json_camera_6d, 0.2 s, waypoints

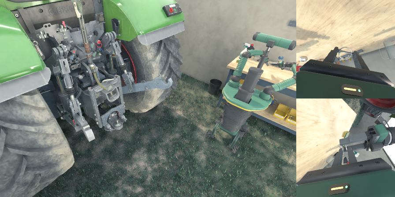R 1750 -499 2333, -53 -25 81, -68 -44 -58, 17. L 1723 -507 2377, 68 43 60, 0 -81 58, 56. Base. Camera 1249, 0 -77 -63
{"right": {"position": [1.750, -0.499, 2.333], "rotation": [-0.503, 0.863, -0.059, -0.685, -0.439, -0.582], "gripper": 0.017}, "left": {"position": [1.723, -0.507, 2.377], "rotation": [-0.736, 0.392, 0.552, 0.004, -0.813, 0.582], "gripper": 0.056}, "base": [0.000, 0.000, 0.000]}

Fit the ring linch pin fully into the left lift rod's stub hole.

{"right": {"position": [1.739, -0.503, 2.345], "rotation": [-0.509, 0.859, -0.055, -0.690, -0.446, -0.570], "gripper": 0.017}, "left": {"position": [1.723, -0.507, 2.377], "rotation": [-0.736, 0.392, 0.552, 0.003, -0.813, 0.582], "gripper": 0.046}, "base": [0.000, 0.000, 0.000]}
